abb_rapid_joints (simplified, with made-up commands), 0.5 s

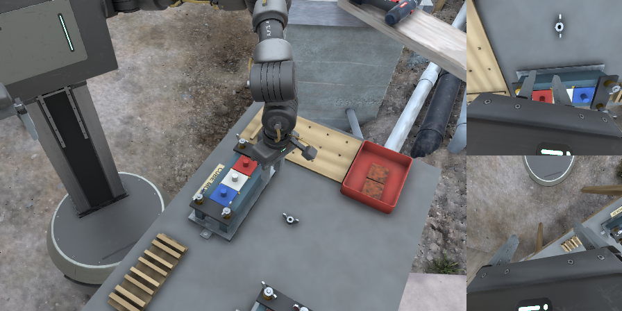R joints 142 20 -113 133 -53 33 -156, 361 -136 1138, 0 0 -100, 0 100 0, 110. L joints 105 39 -121 82 -71 15 -38, 582 379 945, -1 0 -100, 16 -99 0, 33. Torso joints 743. Base. Camera 1036 -23 1716, -54 35 -76, 53 85 1
T_ROB_R: MoveAbsJ [142.3,20.3,-113.3,133.1,-53.3,33.2,-156.3], v10, fine, tool0;
T_ROB_R: g_MoveTo 110.0;
T_ROB_L: MoveAbsJ [105.1,38.7,-120.7,81.9,-70.9,14.8,-38.2], v10, fine, tool0;
T_ROB_L: g_MoveTo 33.3;
Set_torso [743.5];
Set_base [0.0,0.0,0.0];

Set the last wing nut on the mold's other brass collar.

T_ROB_R: MoveAbsJ [142.3,20.3,-113.2,133.1,-53.2,33.2,-156.2], v10, fine, tool0;
T_ROB_L: MoveAbsJ [94.9,23.2,-124.3,45.4,-68.8,25.4,-38.4], v300, fine, tool0;
Set_base [0.0,0.4,0.0];
